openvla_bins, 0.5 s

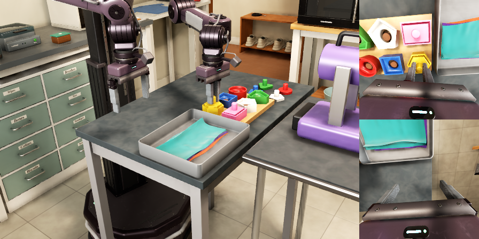R -139 -55 1088, 5 89 45, -61 38 -69, 110. L 111 -67 1234, 5 89 45, -74 33 -59, 17. Base. Camera 570, -5 -89 -45

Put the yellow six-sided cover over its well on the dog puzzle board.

128 128 128 128 128 128 254 128 132 130 128 128 128 93 128 128 128
